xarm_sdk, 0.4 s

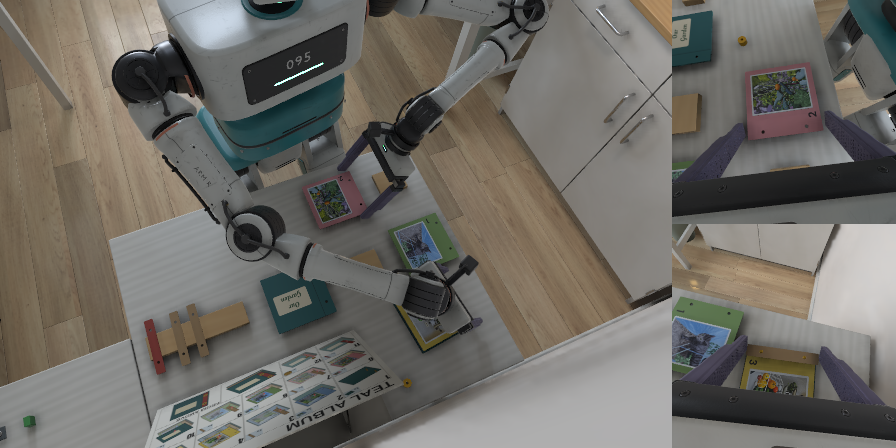R 588 118 45, 4 54 -84, 100 -7 0, 115. L 249 79 26, -9 -52 -85, -99 17 0, 128. Base. Camera 681 -284 1024, -34 25 -90, 54 84 3
right.set_servo_cartesian([588.3, 118.3, 44.5, 179.9, -32.9, 86.0])
right.set_gripper_position(763)
left.set_servo_cartesian([249.1, 78.6, 26.2, 179.8, -32.1, -99.8])
left.set_gripper_position(850)
base.move(0.0, 0.0, 0.0)

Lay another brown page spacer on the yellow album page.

right.set_servo_cartesian([588.0, 118.2, 34.8, 179.9, -32.8, 85.9])
right.set_gripper_position(703)
left.set_servo_cartesian([249.2, 78.5, 26.1, 179.8, -32.0, -99.7])
